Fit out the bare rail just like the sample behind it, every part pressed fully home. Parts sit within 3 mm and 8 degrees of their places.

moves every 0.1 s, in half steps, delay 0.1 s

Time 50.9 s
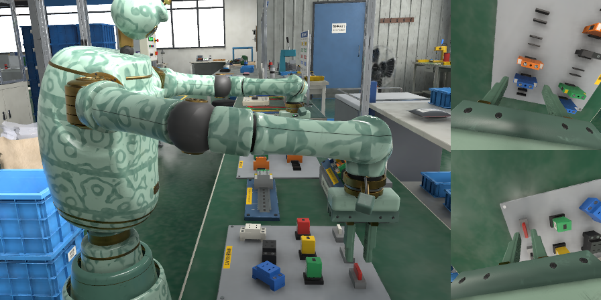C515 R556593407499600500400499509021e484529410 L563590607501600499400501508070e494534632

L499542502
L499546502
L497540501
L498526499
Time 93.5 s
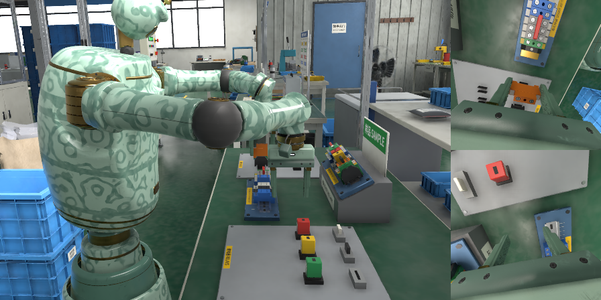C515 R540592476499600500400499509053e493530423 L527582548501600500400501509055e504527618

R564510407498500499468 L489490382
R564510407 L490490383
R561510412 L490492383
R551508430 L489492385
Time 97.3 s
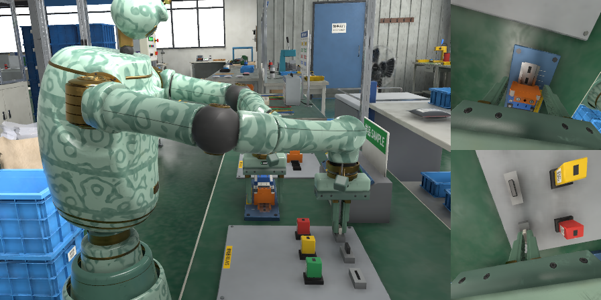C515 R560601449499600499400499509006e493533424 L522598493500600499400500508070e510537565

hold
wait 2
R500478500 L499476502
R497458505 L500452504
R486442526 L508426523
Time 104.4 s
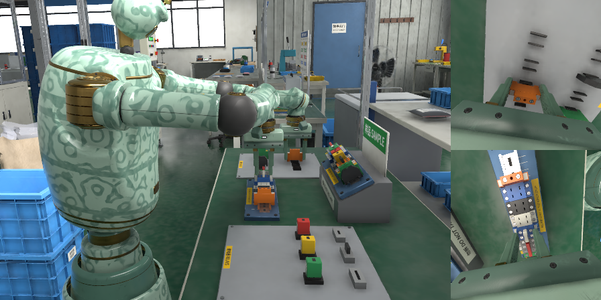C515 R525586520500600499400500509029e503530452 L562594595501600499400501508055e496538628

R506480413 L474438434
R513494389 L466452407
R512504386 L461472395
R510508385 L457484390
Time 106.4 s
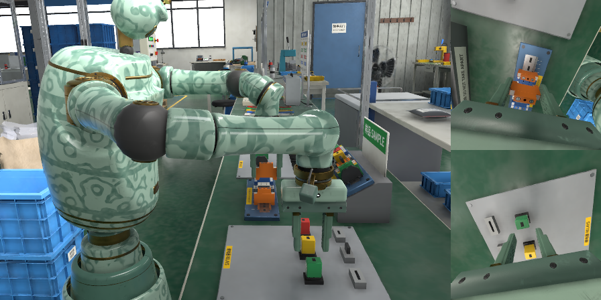C515 R536591411499600500400499509041e466527395 L522582491500600500400500509055e510527564

R501500485 L494518485
R500498496 L498508499
hold
hold
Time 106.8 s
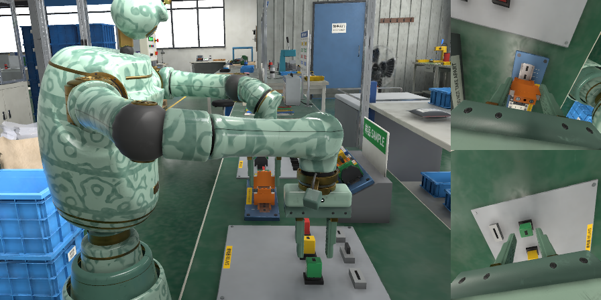C515 R536591409499600500400499509041e466527395 L521585490500600499400500509055e510529562

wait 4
R499498502
hold
hold
hold
L499514502
L499532502
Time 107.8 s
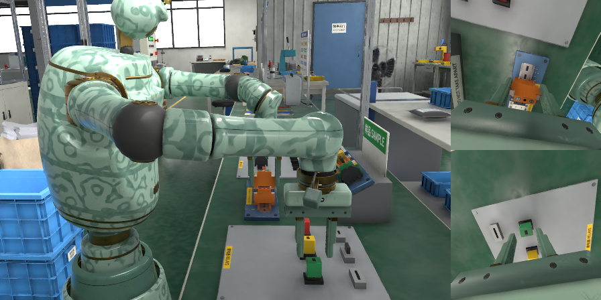C515 R536591409499600499400499509041e466527395 L522586490500600499400500509055e510529562

L499546502
L497548501
L497540501
L499528502
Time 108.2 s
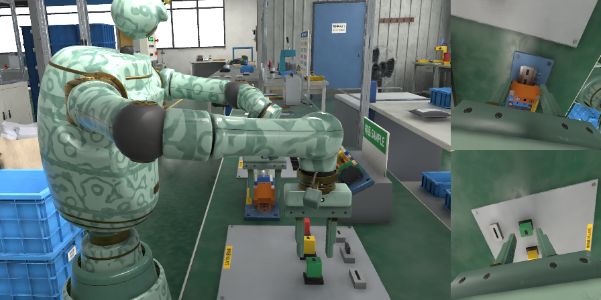C515 R536591409499600499400499509041e466527395 L522595490500600499400500509055e509535562

L500520500
L500518500
L498516499
L497518501
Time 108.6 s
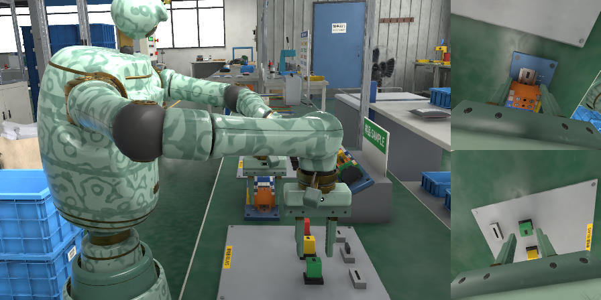C515 R536591409499600499400499509041e466527395 L522598490500600499400500508055e509537562

hold
L498518499
hold
hold
R501520498 L498508499500500500515
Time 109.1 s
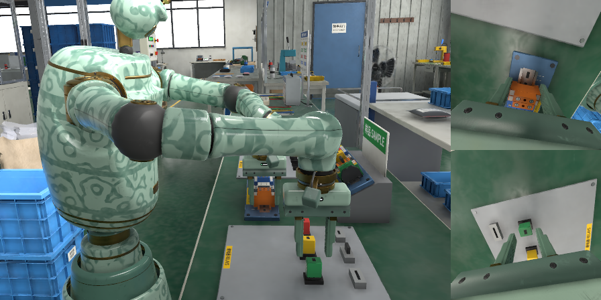C515 R536591409499600499400499509041e466527395 L522598490500600499400500508055e509537562

R501538498 L498500499
R500540500
R497528501 L500492500
R497514501
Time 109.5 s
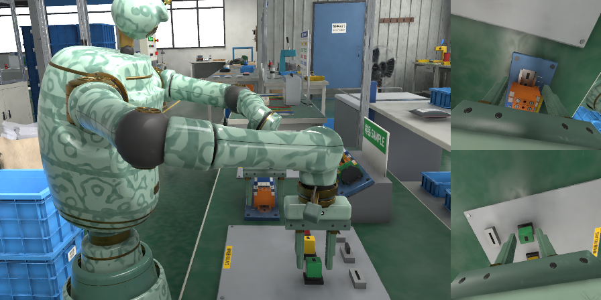C515 R536598409499600500400499509041e467530395 L522598490500600499400500508070e509537562

hold
hold
R500498500500500500475
hold
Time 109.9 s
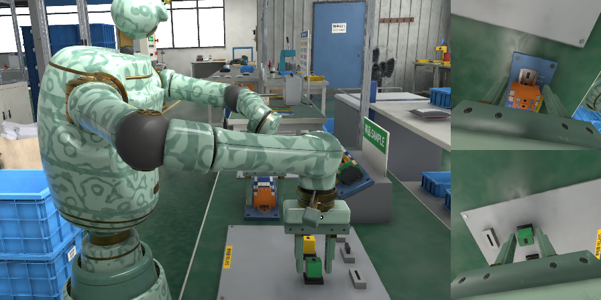C515 R536599409499600500400499509029e467530395 L522598490500600499400500508070e509537562

hold
hold
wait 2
R499478502 L499478502
R499458506e497476496 L498458508
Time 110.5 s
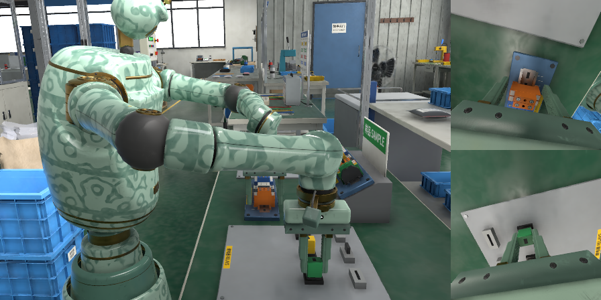C515 R536598409499600500400499509026e467530395 L522597490500600499400500508070e509536562

R495440531 L502442538
R491440563 L503446570
R489454592 L508462598
R487474604 L507484609
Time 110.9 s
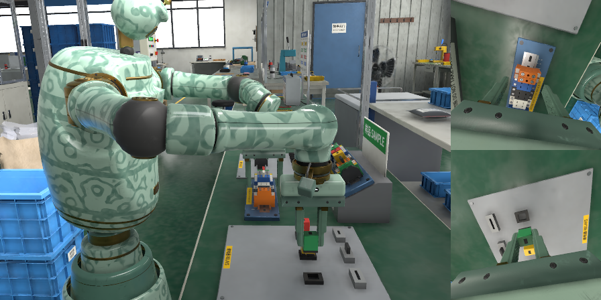C515 R535587420499600499400500509026e468525396 L523586502501600499400501509070e512530575

R487488609 L509496614
R487494611 L507502613
R486496613 L506504615
R486494611 L506504615
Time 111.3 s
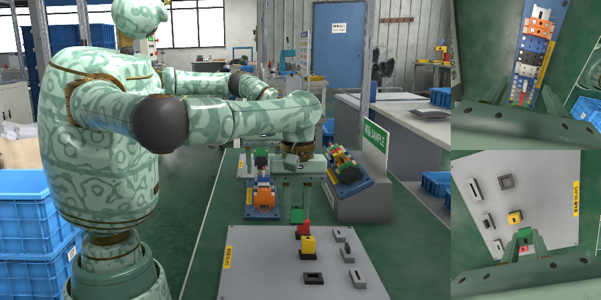C515 R532585443499600499400499509026e475525401 L525586525501600498400501509070e511529598

R486494611 L509502614
R486494611 L508502616e462510600
R487496611 L508504616
R487494611e550498559 L508504616
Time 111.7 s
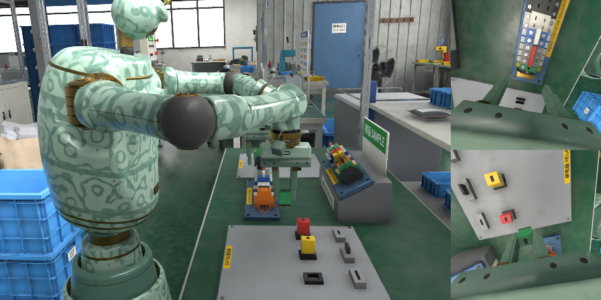C515 R530584466499600499400499509026e485526410 L527587549501600499400501509070e503531619

R486494611 L507502613
R486494611 L507502613
R485494612 L507504613
R486494611 L507504613
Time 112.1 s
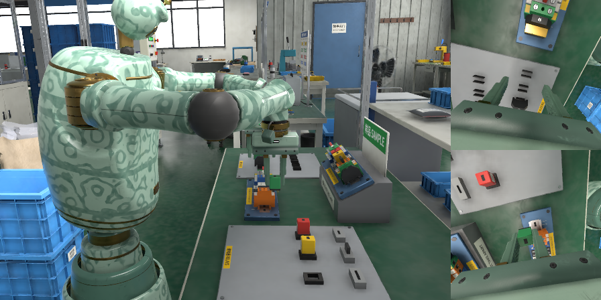C515 R527583492499600499400499509026e495526425 L529588575501600499400501509070e491531635

R486498611 L509502614
R488502607 L507502613
R490512590 L508502611
R491520568 L506502606
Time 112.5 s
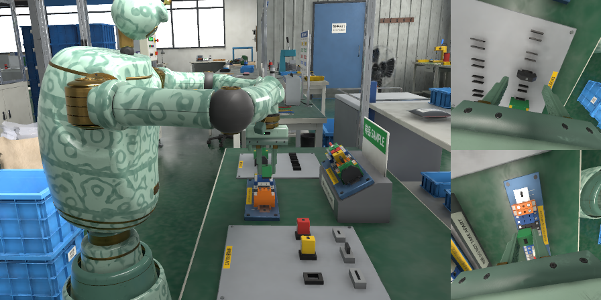C515 R525584510499600499400499509026e501528443 L531588596501600499400501509070e478531647

R493520537 L507500583
R497514514 L504500556
L501500532
L500500516
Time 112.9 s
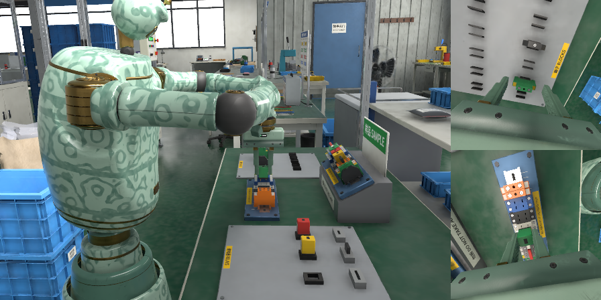C515 R524587515499600499400499509026e502530447 L532589609501600499400501509070e471531651

hold
R500500500 L499498502
L500498500
hold
hold
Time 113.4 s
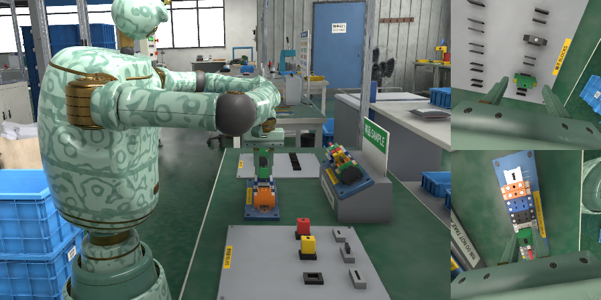C515 R524588516499600499400499509026e502530447 L532589610501600500400501509070e471531651

hold
hold
hold
R499498497
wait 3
R498506499
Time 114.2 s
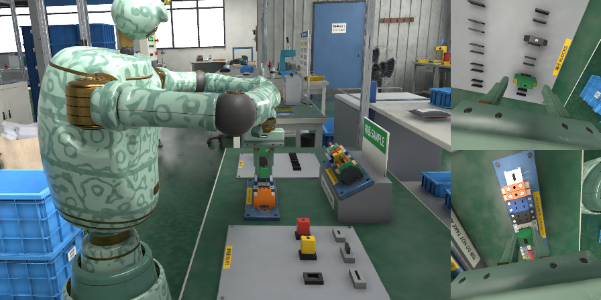C515 R524588515499600499400499509026e502530447 L532589610501600500400501509070e471531651

R498512499
R498514499
R500514500
R498516499
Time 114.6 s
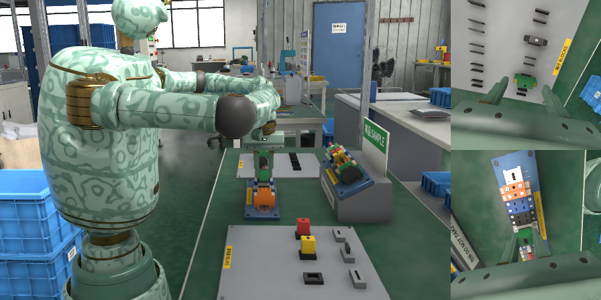C515 R524590515499600499400499509026e502532447 L532589610502600500400502509070e471531651

R498520499
R498524499500500500500
R498526499
R498524499
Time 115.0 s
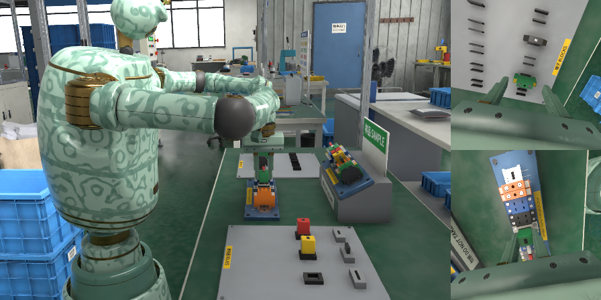C515 R524592515500600499400500509026e502533447 L532589610502600500400502509070e471531651

hold
hold
R498508499500500500515 L500514500
R498502499 L500530500
R498498499 L500542500
